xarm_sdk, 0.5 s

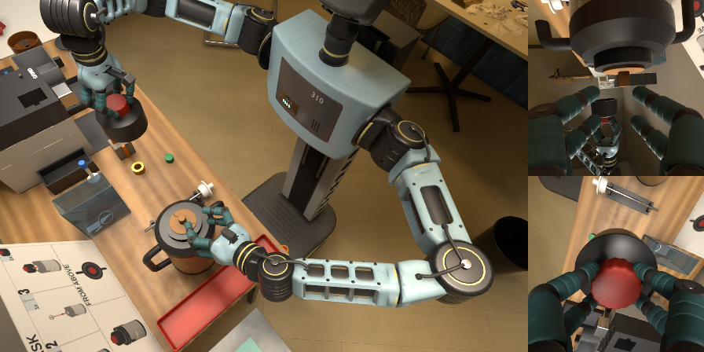R 476 -268 402, -1 -1 -100, 93 36 -1, 31, tips 19 -24 130, 19 24 130, -19 25 130, -19 -25 130. L 485 59 304, 14 -91 -39, 99 11 8, 33, tips 19 25 131, 19 -25 131, -19 -25 131, -19 25 131. Base. Camera 587 303 976, -38 -32 -87, -74 66 8
right.set_servo_cartesian([475.6, -268.2, 402.0, -179.4, 0.3, 111.4])
right.set_gripper_position(239)
right.move_thumb(19.1, -23.6, 130.0)
right.move_index(18.6, 24.0, 130.5)
right.move_middle(-18.6, 24.8, 130.4)
right.move_ring(-18.6, -24.7, 130.5)
left.set_servo_cartesian([485.4, 58.5, 303.9, 168.1, 66.5, 85.6])
left.set_gripper_position(254)
left.move_thumb(18.7, 24.8, 130.6)
left.move_index(18.6, -24.7, 130.9)
left.move_middle(-18.6, -24.7, 131.4)
left.move_ring(-18.6, 25.1, 131.2)
base.move(0.0, 0.0, 0.0)

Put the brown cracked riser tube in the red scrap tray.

right.set_servo_cartesian([475.4, -268.4, 402.6, -179.4, 0.2, 111.4])
right.set_gripper_position(124)
right.move_thumb(17.8, 1.8, 119.5)
right.move_index(21.6, -16.0, 108.0)
right.move_middle(-15.6, -15.3, 108.4)
right.move_ring(-15.6, 16.3, 107.5)
left.set_servo_cartesian([496.2, 57.2, 304.9, 179.0, 71.2, 99.3])
left.move_thumb(18.7, 24.6, 130.7)
left.move_index(18.6, -24.2, 130.9)
left.move_middle(-18.6, -24.7, 130.5)
left.move_ring(-18.6, 25.2, 131.1)
base.move(-0.1, 0.0, 0.0)
